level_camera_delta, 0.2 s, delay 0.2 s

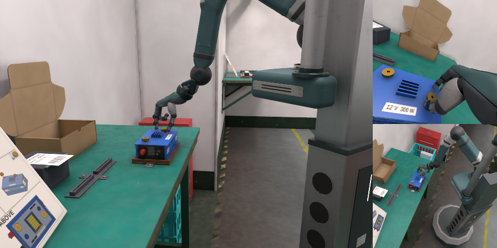R -92 292 1060, -17 97 -17, -86 -7 50, 22, tips 16 22 124, 14 74 127, 6 43 74. Base. Camera 376, 0 26 97, 100 1 0

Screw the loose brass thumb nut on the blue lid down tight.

R510503500545446490499t500501500i499500500m500500500 B500500500
